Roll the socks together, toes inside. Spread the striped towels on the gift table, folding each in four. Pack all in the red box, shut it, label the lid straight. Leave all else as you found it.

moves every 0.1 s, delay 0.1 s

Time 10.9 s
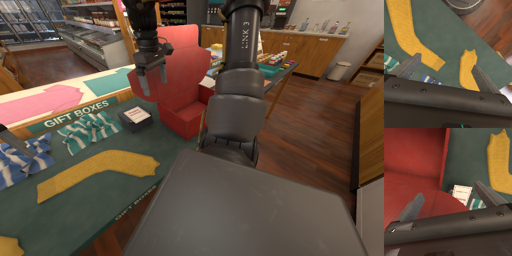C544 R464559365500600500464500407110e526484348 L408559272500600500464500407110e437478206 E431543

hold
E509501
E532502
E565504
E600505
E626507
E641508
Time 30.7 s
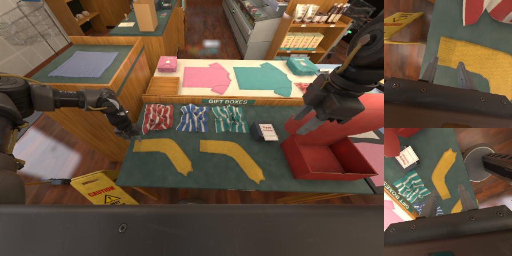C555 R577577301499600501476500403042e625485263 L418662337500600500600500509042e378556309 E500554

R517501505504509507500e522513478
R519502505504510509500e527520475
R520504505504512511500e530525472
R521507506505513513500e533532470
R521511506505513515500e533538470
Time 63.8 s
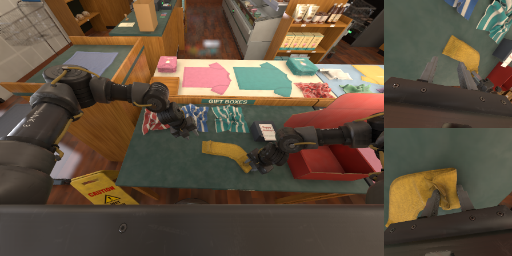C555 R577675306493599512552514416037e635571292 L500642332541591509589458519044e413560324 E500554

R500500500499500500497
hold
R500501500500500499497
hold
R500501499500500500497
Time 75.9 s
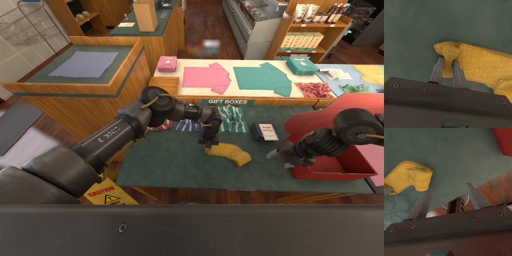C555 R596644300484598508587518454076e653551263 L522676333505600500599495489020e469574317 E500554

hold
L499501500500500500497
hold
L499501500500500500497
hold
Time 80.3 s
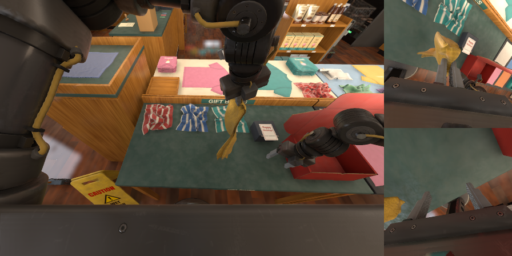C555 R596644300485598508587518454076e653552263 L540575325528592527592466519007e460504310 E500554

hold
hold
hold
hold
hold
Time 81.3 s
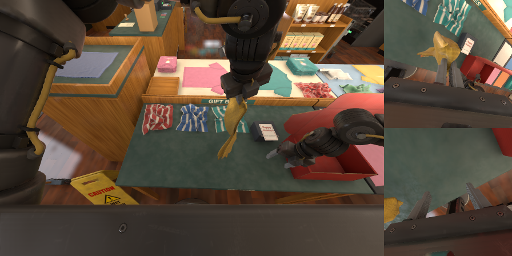C555 R596644300484598508587518454076e653552263 L540575325528592527592466520007e460502309 E500554

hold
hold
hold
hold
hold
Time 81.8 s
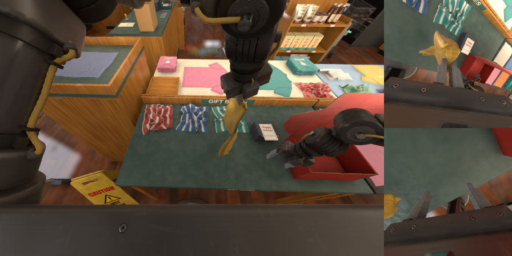C555 R596644300484598508587518454076e653552263 L540575325528592527592466520007e460502309 E500554

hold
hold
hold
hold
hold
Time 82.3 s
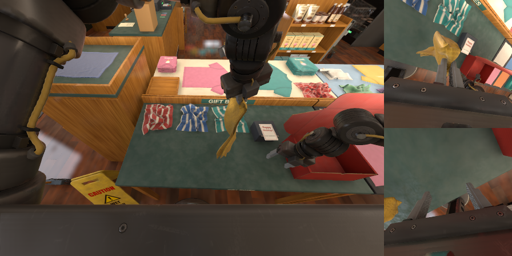C555 R596644300484598508587518454076e653552263 L540575325528592527592466520007e460502309 E500554

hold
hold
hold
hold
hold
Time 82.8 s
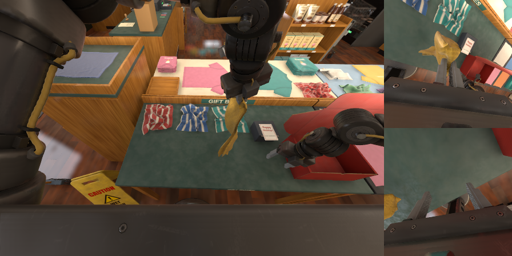C555 R596644300484598508587518454076e653552263 L540575325528592527592466520007e460502309 E500554

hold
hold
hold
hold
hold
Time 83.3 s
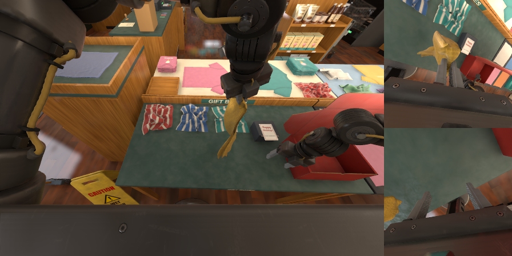C555 R596644300484598508587518454076e653552263 L540575325528592527592466520007e460502309 E500554

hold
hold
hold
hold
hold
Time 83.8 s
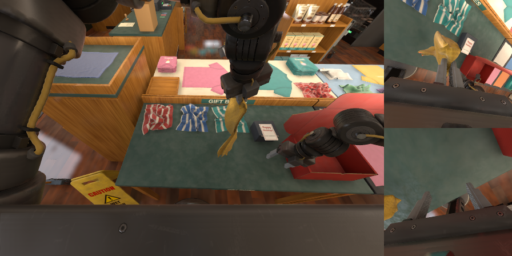C555 R596644300484598508587518454076e653552263 L540575325528592527592466520007e460502309 E500554

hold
L502502497500496500500
L503506494500491500500
L504511491500486500500e517498492
L502515491501484500500e518495489
L499518492500484500500e516499492
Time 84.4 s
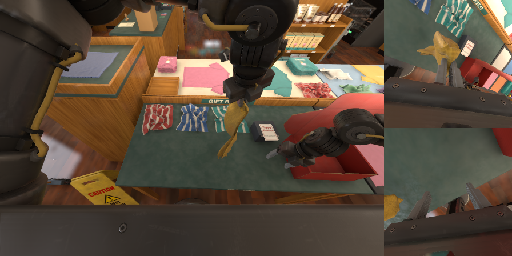C555 R596644300485598508587517454076e654552263 L541577323525592530589466529007e464502307 E500554

L495520494499487500500e510505499
L488522497499490499500
L480525499499492499500
L474527500499493499500
L472527500498494499500
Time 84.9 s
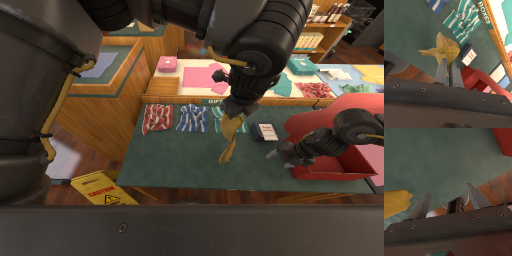C555 R596644300484598508587518454076e653552263 L538586321519592534582466546007e467505308 E500554

L472526500498495499500
L473525499
L475525499499499500500
L476524499498501500500
L476524499
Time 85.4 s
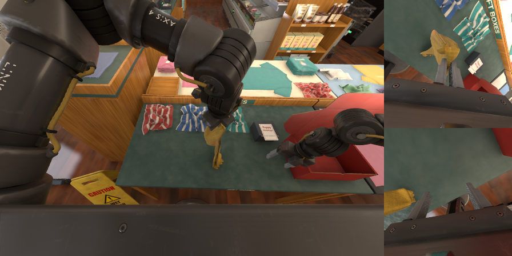C555 R596644300484598508587518454076e653552263 L524600321518593533577466553007e458512315 E500554

L475523500498501500500
L475524499498502500500
L475523500
L475523500499502500500e478515509
L475523500498501500500e478515508
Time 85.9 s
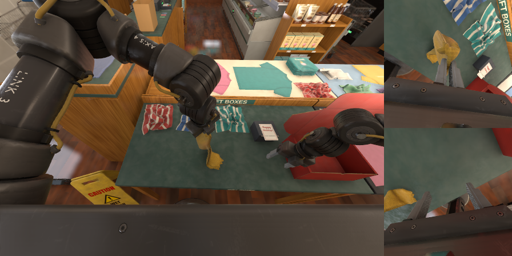C555 R596644300484598508587518454076e653552263 L512612321519594530579467552007e448521321 E500554

L475523499498501500500
L475523499498502500500
L475522500499502499500
L475523500499502499500e469528507
L475523499498501500500
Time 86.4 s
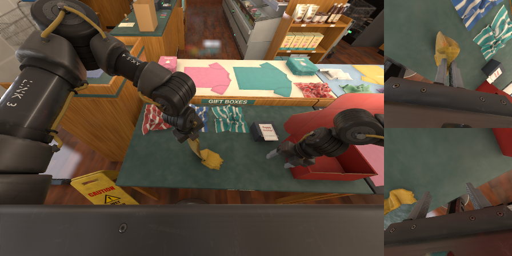C555 R596645300484598508587518454076e653552263 L501623321520594527580468551007e437530325 E500554

L475523499498501500500
L476523499498502500500
L475524500
L476524499498503500500
L475524499498504501500
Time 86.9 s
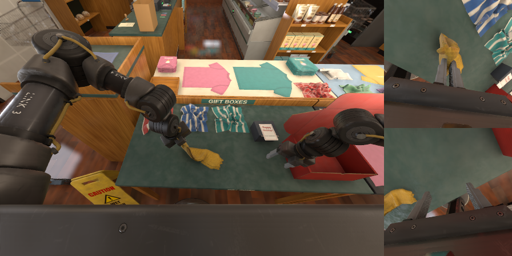C555 R596645300484598508587518454076e653552263 L487635321521595523581469549007e422543326 E500554

L475524499498504501500
L476524499498504501500
R500500500 L476525498498504501500
L476524499498504501500
L475524499498504501500e474517490
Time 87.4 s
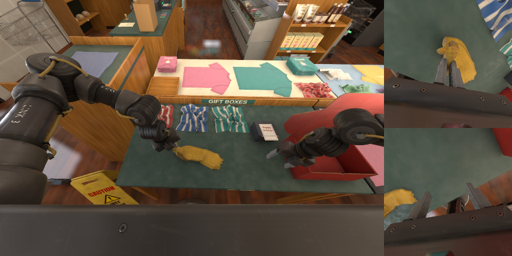C555 R596644300484598508587518454076e654552263 L476647320521596518585473545007e408554323 E500554

L476524499498504501500e475516490
L476524498497504501500e477516489
L476524498497504501500e477517488
L476524499498504501500e478515488
L476524498498504501500e480514488
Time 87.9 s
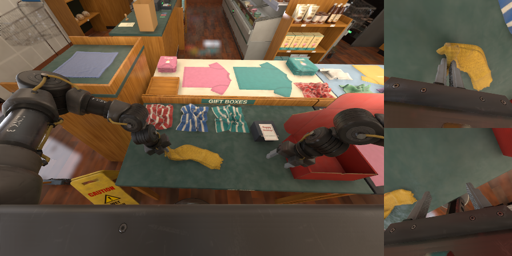C555 R596644300485598508587518454076e653552263 L464659319521597513589476540007e395562318 E500554

L476525498498504501500e482514488
L477523499498503501500
L481519499498503501500
L486514499
L493507499
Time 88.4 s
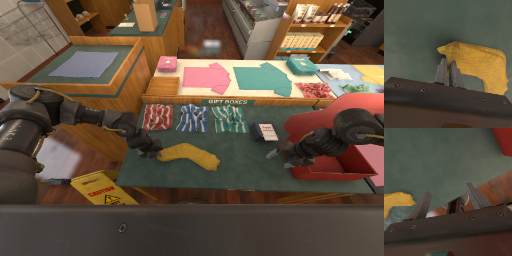C555 R596644300485598508587518454076e654552263 L452671319520598508591479535007e387569312 E500554

hold
hold
hold
hold
R492501501 L499499500500501500538
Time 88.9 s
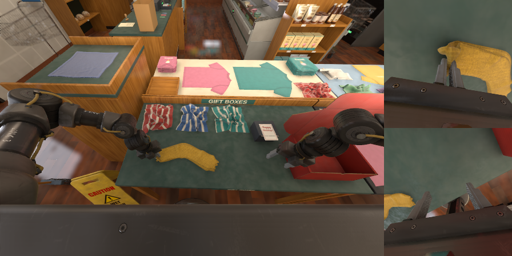C555 R596645300485598508587518454076e653552263 L451673318519598508592479534007e385570311 E500554

R483502502
R472504504 L498499500
R465505505 L497499500
R462506505 L497499499
R461506505e473503545 L496498499
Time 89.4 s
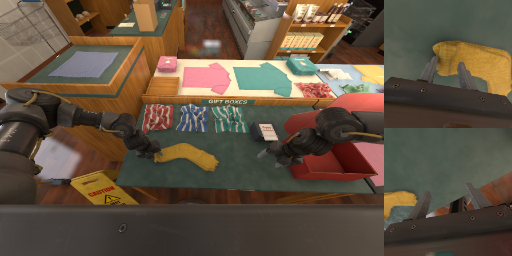C555 R587646301485598508587517454076e649552274 L450673318520598507592479533043e384570311 E500554

R461506505e470503545 L496497499
R462506505e468502544 L496496499
R462507505 L497496499
R462507504499500499500 L496495500500500499500
R461507505499501498500 L496493500501500498500
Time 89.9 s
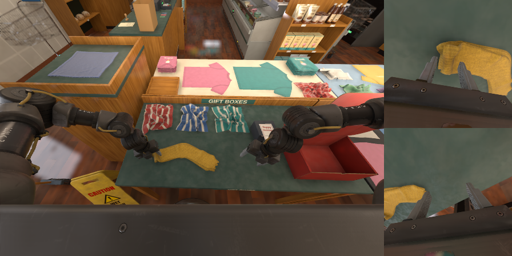C555 R566649304485599508587517454076e634554296 L448671318520598507592479533045e383568310 E500554

R460508505499501498500 L496490499501500498500
R460508505499501498500 L496487499501500498500
R461509505499500498500 L496485499501500498500
R463509505499500498500 L495483499501500497500
R466510504499501498500 L495482500501500497500
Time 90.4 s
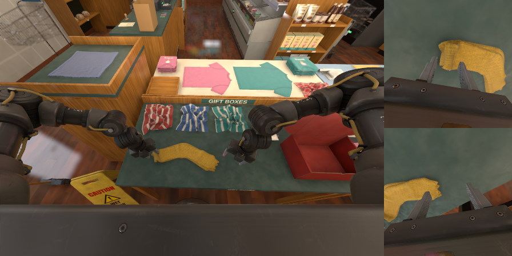C555 R547654307489599506587513453076e610557315 L446665318523597509591475533045e378565307 E500554

R468510504499501498500e456505517 L494479500501500496500
R470511504499500497500 L494477501502500494500
R472512504499500497500 L494472504503500491500
R474513503498501497500 L493468506503500490500e473485474
R476514504498501498500 L492462509504500489500e470481470
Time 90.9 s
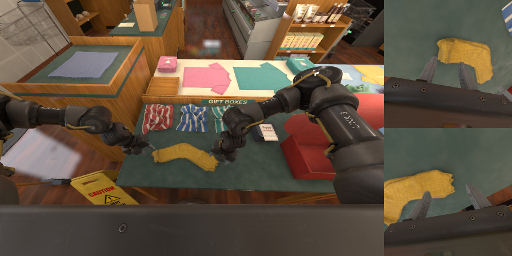C555 R531660309493600504587508452076e589561323 L443654318533594512588465532045e368560300 E500554

R478514504499501498500 L492460510504500489500e473482469
R483513503499501498500 L493466509503500491500
R488509501 L495475507502500494500
R495505501500500499500 L498487504
L500494502
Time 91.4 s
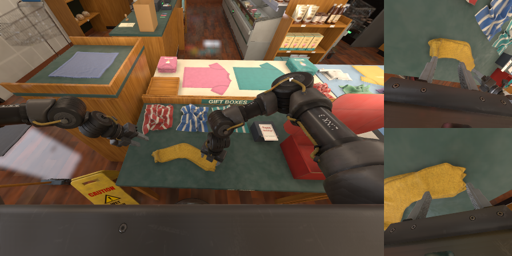C555 R523666310497600502587504450076e576567325 L440638323546587517582451530045e357553287 E500554

L501499500500500499500
hold
L499501499500500500500
R499502500
R498505501 L500500500
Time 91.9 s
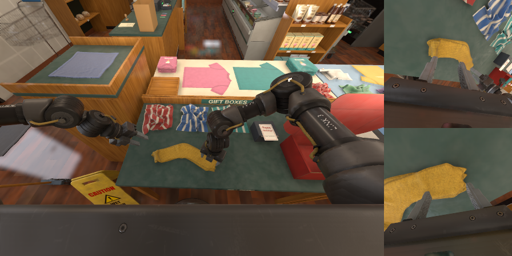C555 R523666310497600502587504451076e575567325 L440638323547587517581450530045e356553286 E500554

R497510501499501499500
R497514501
R497517501499501499500
R498518501
R500516500
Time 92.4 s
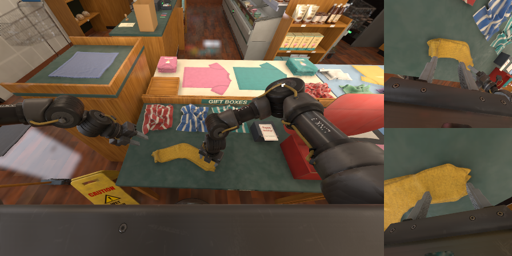C555 R521672311498600501586502450076e573571325 L440637323547587517581450530045e356552286 E500554

R501512499
R501507500
R500503500500501500500
hold
hold
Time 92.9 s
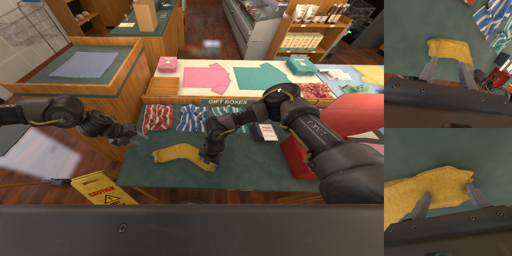C555 R521677311499600501586502449076e573575324 L440637323547587517581450530045e356552286 E500554

hold
R500501500500500500497
hold
hold
R500501500500500500497
hold
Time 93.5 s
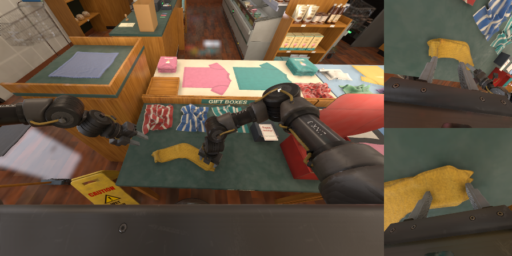C555 R521677311499600501586501449070e573575324 L440637323547587517581450530045e356553286 E500554

R500501500500500500497
hold
R500501500500500500497
hold
R500501500500500500497
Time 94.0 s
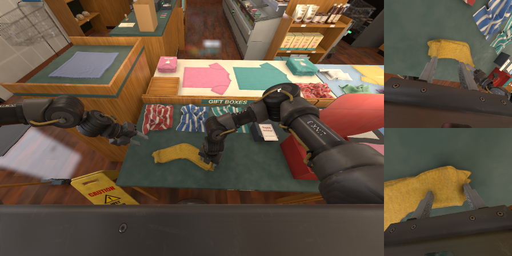C555 R521677311499600501586502449065e573575324 L440637323547587517581450530045e356553286 E500554

hold
R500501499500500500497
hold
R501501499500500499497
hold
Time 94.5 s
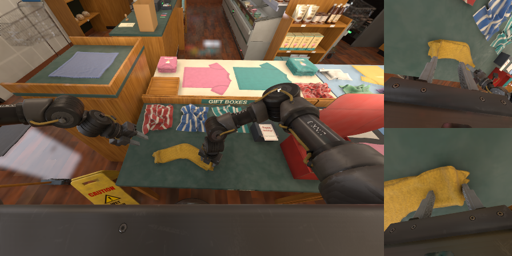C555 R521677311499600501586502449056e573575324 L440637323547587517581450530045e356552286 E500554

R500501500500500500497
hold
R500501500500500500497
hold
R500501500500500500497
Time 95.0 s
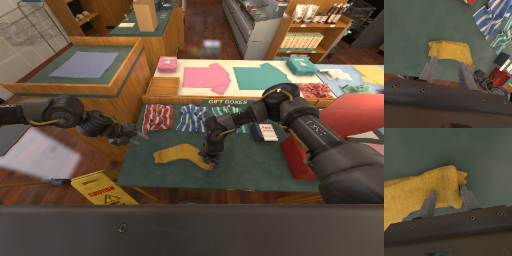C555 R521677311499600501586502449051e572575324 L440637323547587517581450530045e356552286 E500554

hold
R501501499499500500497
hold
R501501500500500500497
hold
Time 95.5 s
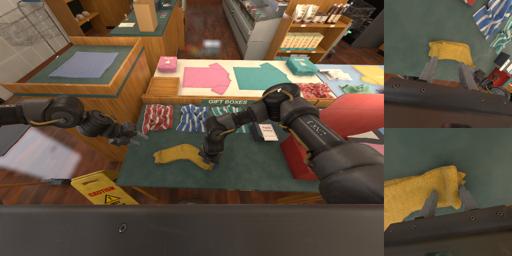C555 R521677311499600500586501449042e573575324 L440637323547587517581450530045e356552286 E500554

R500501500500500500497
hold
R500501499500500500497
hold
R501501499500500499497
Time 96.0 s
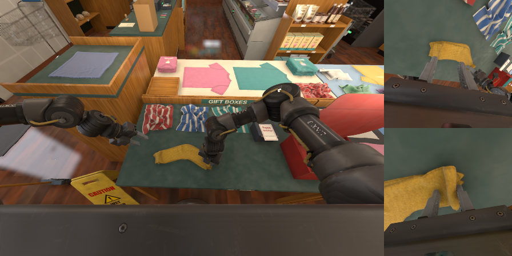C555 R521677311498600501586502449036e573575324 L440637323547587517581450530045e356552286 E500554

hold
R500501500500500500497
hold
R500501500499500500497
hold
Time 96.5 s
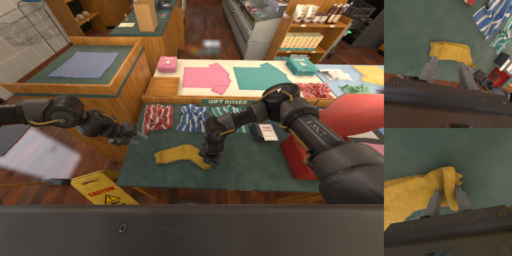C555 R521677311499600501586502449028e572575324 L440637323547587517581450530045e356552286 E500554

R501501500500500500497
hold
R501501499500500500497
hold
R500501499500500500497
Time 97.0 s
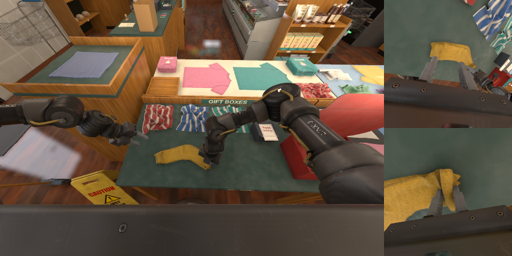C555 R521677311499600501586502449022e573575324 L440637323547587517581450530045e356552286 E500554

hold
R500501500500500499497
hold
R501501500500500500497
hold
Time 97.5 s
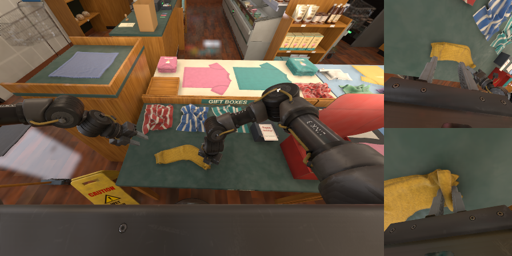C555 R521677311499600501586501449015e572575324 L440637323547587517581450530045e356552286 E500554

R501501499500500500497
hold
R500501499499500500497
hold
R500501500500500500497
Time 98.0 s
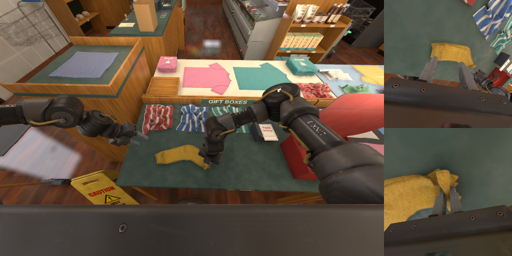C555 R521677311499600501586501449009e572575324 L440637323547587517581450530045e356552286 E500554

hold
hold
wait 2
R504494500501499500500
R507485500502498501500
R511475501503497503500e516478503
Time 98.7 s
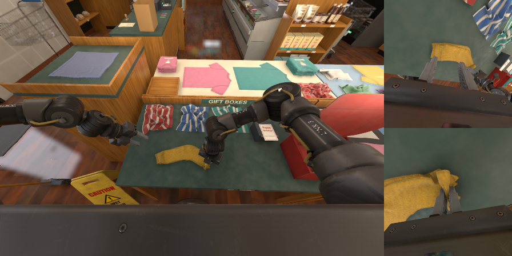C555 R522676311499600501586502450007e573575324 L440637323547587517581450530045e356552286 E500554

R514468501503497504500
R516465501504496504500
R515465502504496503500
R516465502504496503500
R516465502504496503500
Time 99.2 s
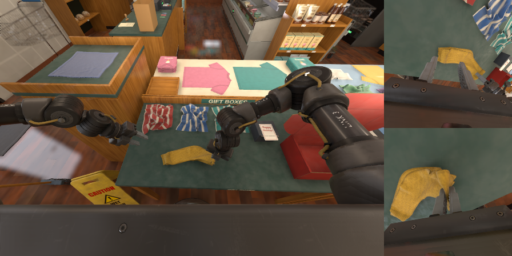C555 R529659312492599508589510456007e583562325 L440637323547587517581450530045e356552286 E500554

R517466501503495502500
R517466501503494500500
R518466501502494499500
R517466502502494499500e518467492
R518466502502495499500e520467489
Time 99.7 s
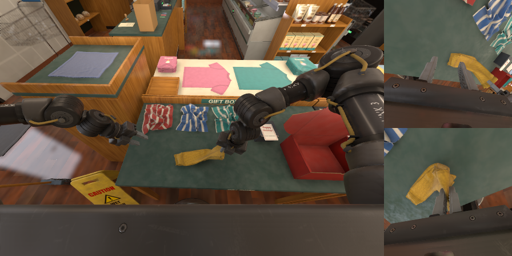C555 R537642312490599512592514464007e595548322 L440637323547587517581450530045e356552286 E500554

R518466502502495499500e521468487
R518467501502495499500e523470485
R518466502502494500500e524469482
R519467502502494500500e525473480
R519467502502494499500
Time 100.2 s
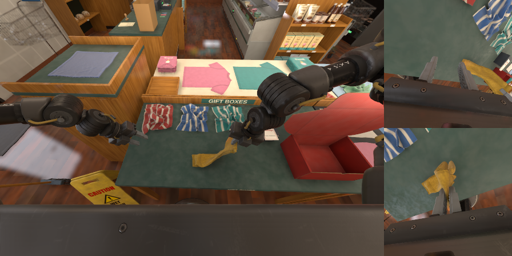C555 R546624313489598516595515474007e606532315 L440637323547587517581450530045e356552286 E500554

R519467502502494499500
R518466503502495499500
R519466503502495499500
R519467503502494499500e524479471
R519467503502494500500e523480468
